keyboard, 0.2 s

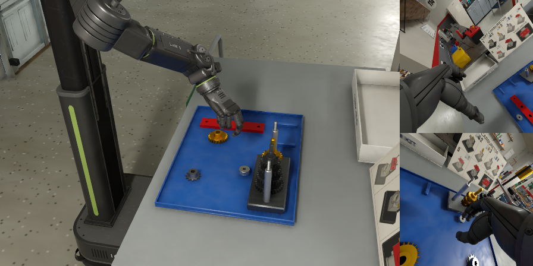R 51 692 992, 3 100 -3, 73 -4 -68, 32, tips 12 17 104, 20 61 105, 5 62 105, -8 34 55, -18 33 50. L 122 311 1202, 0 100 0, -98 0 22, 81, tips 13 10 103, 18 -89 104, 3 -90 105, -11 -90 102, -24 -88 86. Base. Camera 797, -2 58 82, 100 4 0

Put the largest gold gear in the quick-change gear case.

R> a13 f10 w39 q6
